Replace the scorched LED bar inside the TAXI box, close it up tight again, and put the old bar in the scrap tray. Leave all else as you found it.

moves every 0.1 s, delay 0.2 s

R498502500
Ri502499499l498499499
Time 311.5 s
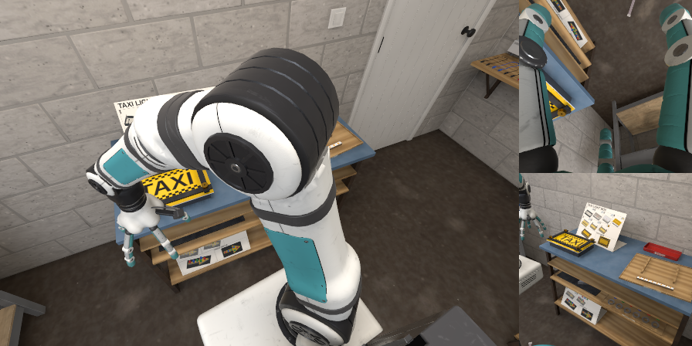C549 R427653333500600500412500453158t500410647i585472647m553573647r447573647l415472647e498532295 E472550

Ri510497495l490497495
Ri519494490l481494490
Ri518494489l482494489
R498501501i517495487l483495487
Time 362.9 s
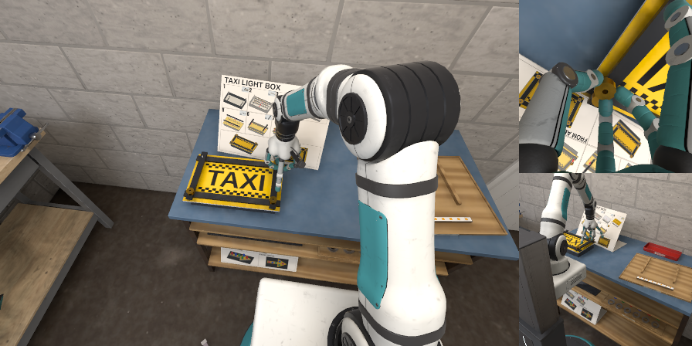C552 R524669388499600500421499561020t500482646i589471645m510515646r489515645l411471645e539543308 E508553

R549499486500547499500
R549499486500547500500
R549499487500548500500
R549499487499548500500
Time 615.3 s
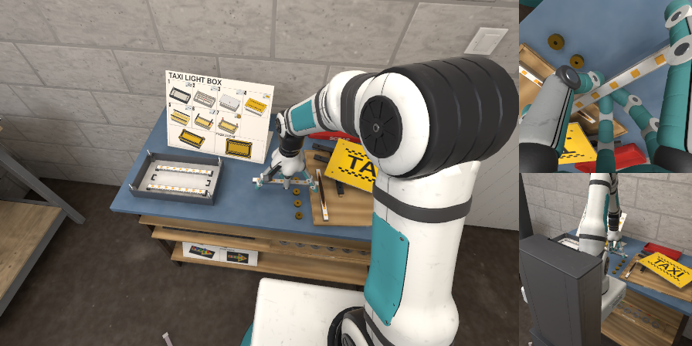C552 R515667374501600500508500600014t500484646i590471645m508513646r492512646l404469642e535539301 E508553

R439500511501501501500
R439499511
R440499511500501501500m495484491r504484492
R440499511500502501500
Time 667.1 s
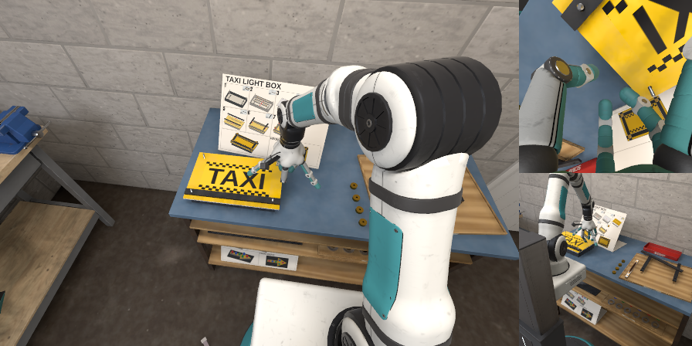C552 R526666381500600499524501597036t500474647i612463629m515521647r485521646l391464633e542539303 E508553

R545499512500502499500
R545499511500502500500
R545499511500503500500
R545499511500503499500
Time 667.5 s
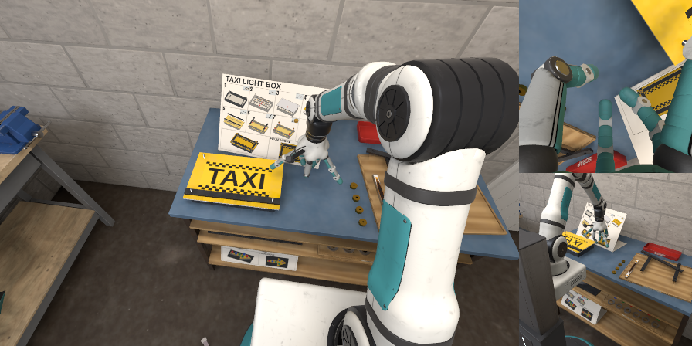C552 R545666386499600500527501596036t500474647i612463629m515521647r485521646l391465633e549541306 E508553

R544499512500502499500
R544498512500503499500
R545499511500503500500
R545499511501503500500
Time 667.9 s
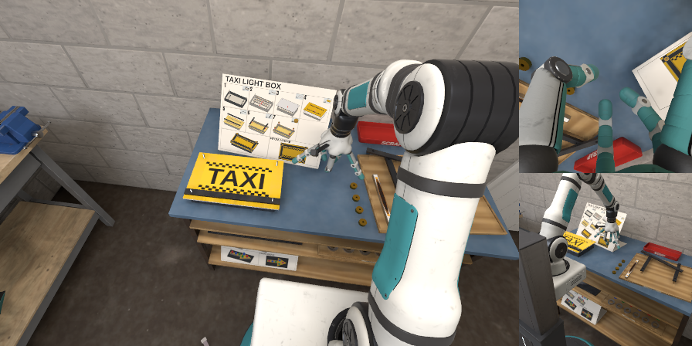C552 R564666391500600499531501595036t500474647i612463629m515521647r485521646l391465633e556544310 E508553

R545499511
R545498512500502499500
R545499512500503499500
R545499512500503500500
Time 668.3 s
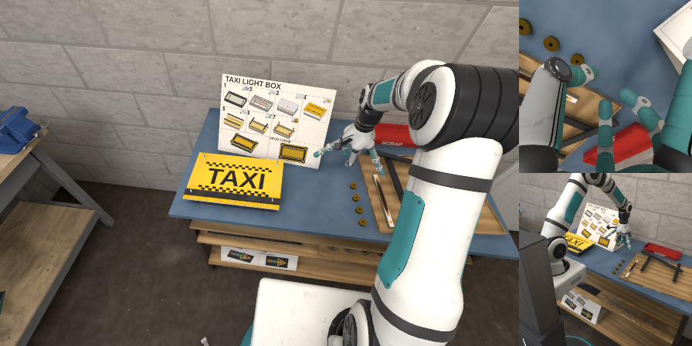C552 R583665396499600500535501594036t500474647i612463629m515521647r485521646l391465633e564548314 E508553

R544499511500503500500
R544499511
R544499511501502499500
R543498511501503500500
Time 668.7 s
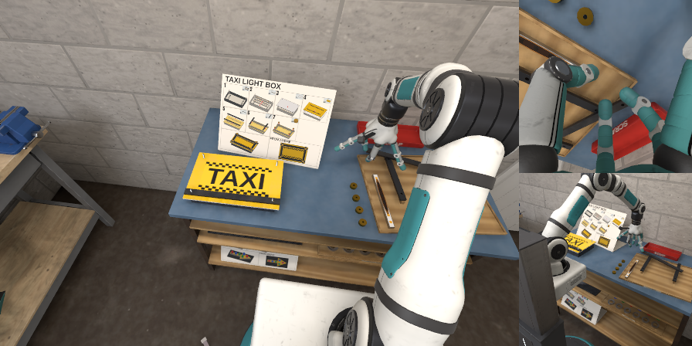C552 R602665401499600499539501592036t500474647i612463629m515521647r485521646l391465633e572555318 E508553

R537498509500503500500
R527499507
R515500504
R506499500
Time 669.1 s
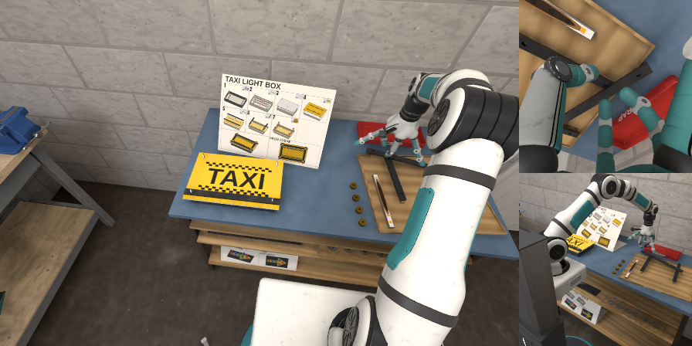C552 R619665406499600499542501591036t500474647i612463629m515521647r485521646l391465633e580563322 E508553

hold
hold
hold
hold
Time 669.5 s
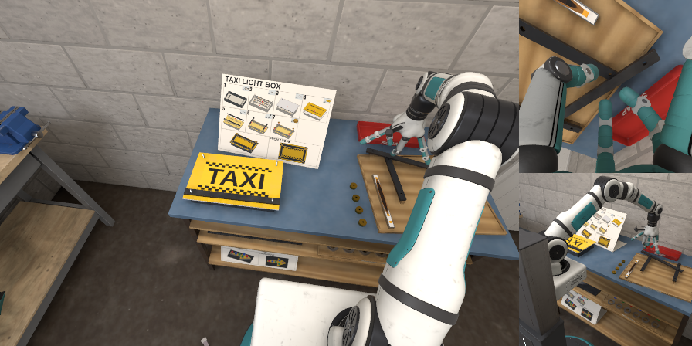C552 R622665406499600499542501591036t500474647i612463629m515521647r485521646l391465633e581564322 E508553

hold
R499499500
hold
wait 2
R507503499
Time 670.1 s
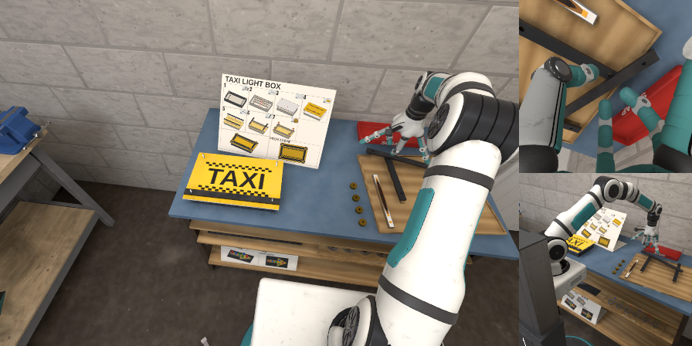C552 R621665407499600499542501591036t500474647i612463629m515521647r485521646l391465633e580564322 E508553

R516508500
R529516502501499500500
R539521503501498499500
R545524503501498499500
